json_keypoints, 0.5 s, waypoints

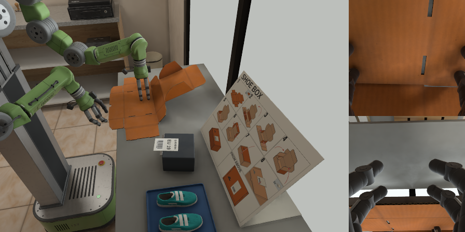R 277 -61 -13, 42 0 -91, -1 100 0, 54, tips 19 -35 146, 18 34 146, -18 35 146, -18 -35 146. L 487 87 15, 1 0 -100, -1 100 0, 126, tips 19 73 146, 18 -72 147, -18 -72 147, -18 73 146. Base. Camera 483 -938 658, 12 77 -63, 98 -18 -2
{"right": {"points": [226.1, -61.1, 95.8, 277.2, -97.7, -12.8, 276.6, -24.1, -12.9], "thumb": [18.7, -35.2, 146.2], "index": [18.4, 34.4, 146.3], "middle": [-18.4, 34.6, 146.2], "ring": [-18.4, -34.8, 146.4]}, "left": {"points": [485.7, 86.9, 135.0, 486.0, 159.6, 14.8, 487.5, 13.5, 15.1], "thumb": [18.8, 72.8, 146.4], "index": [18.4, -71.9, 146.6], "middle": [-18.4, -72.0, 146.6], "ring": [-18.4, 73.2, 146.3]}, "base": [0.0, 0.0, 0.000]}

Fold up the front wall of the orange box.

{"right": {"points": [239.9, -61.0, 109.8, 291.1, -97.5, 1.2, 290.5, -23.7, 1.2], "thumb": [18.7, -35.3, 146.2], "index": [18.4, 34.6, 146.2], "middle": [-18.4, 34.7, 146.2], "ring": [-18.4, -35.0, 146.4]}, "left": {"points": [483.7, 87.4, 122.1, 483.7, 160.4, 2.0, 485.3, 14.3, 2.1], "thumb": [18.5, 71.6, 146.9], "index": [18.4, -71.0, 146.8], "middle": [-18.4, -72.4, 146.6], "ring": [-18.4, 71.5, 146.7]}}
